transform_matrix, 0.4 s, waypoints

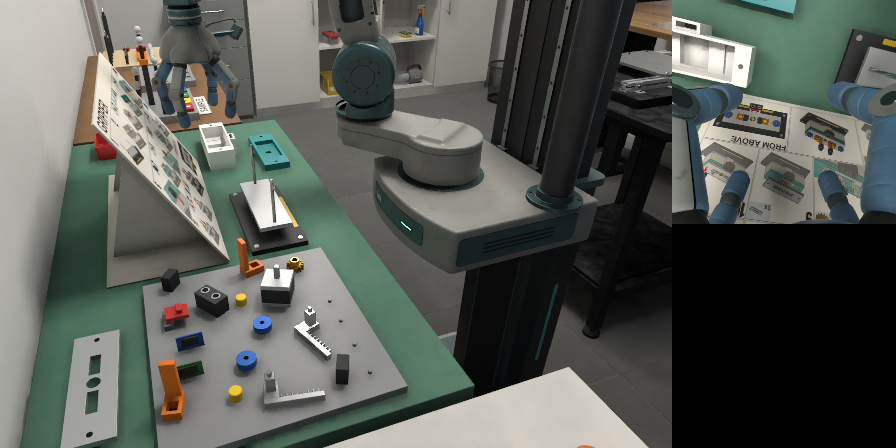R 446 -287 1016, -1 1 -100, 55 84 0, 106, tips 0 -61 157, 63 0 158, 0 63 157, -63 0 158. Base. Camera 545 741 1359, -30 -80 -53, -93 36 -1
matrix: -0.836 0.549 -0.007 0.446 0.549 0.836 0.008 -0.287 0.010 0.003 -1.000 1.016; gripper: 0.106; thumb: 0.000 -0.061 0.157; index: 0.063 0.000 0.158; middle: 0.000 0.063 0.157; ring: -0.063 0.000 0.158
base: 0.000 0.000 0.000

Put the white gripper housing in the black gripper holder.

matrix: -0.691 0.722 0.000 0.408 0.722 0.691 0.000 -0.424 0.000 0.000 -1.000 0.925; gripper: 0.108; thumb: 0.000 -0.063 0.157; index: 0.064 0.000 0.157; middle: 0.000 0.064 0.157; ring: -0.064 0.000 0.157
base: 0.000 0.000 0.001
